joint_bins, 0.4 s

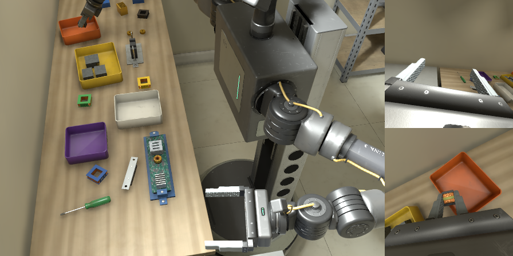R joints 93 75 -94 73 -54 -8 -76, 589 -698 93, 56 -18 -81, -31 -95 0, 25. L joints 92 135 -84 143 -9 8 -86, 333 477 328, 96 -28 -7, -28 -96 -1, 110. Torso joints 642. Base. Camera 453 827 1049, -15 -63 -76, -97 24 -1

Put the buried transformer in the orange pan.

106 89 122 39 153 168 98 0 128 129 128 128 128 128 128 255 128 128 128 128
